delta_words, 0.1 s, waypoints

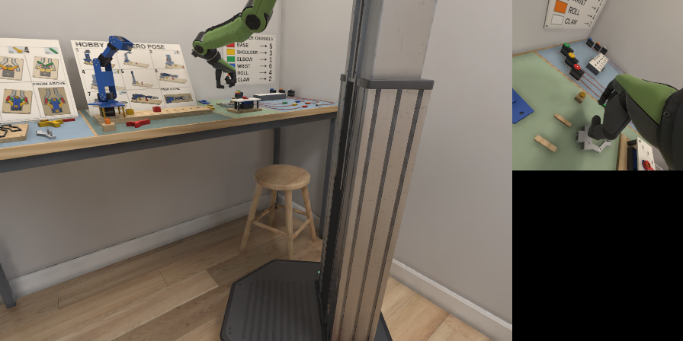R -133 114 1305, 8 100 3, 75 -8 66, 15, tips 17 26 106, 17 68 108, 6 43 74, -10 40 66. Base. Camera 990, 0 37 93, 100 0 0

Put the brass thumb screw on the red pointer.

R away 1 tipaway 0 open 1t500499500i500500500m500501499r500500499 B500500500
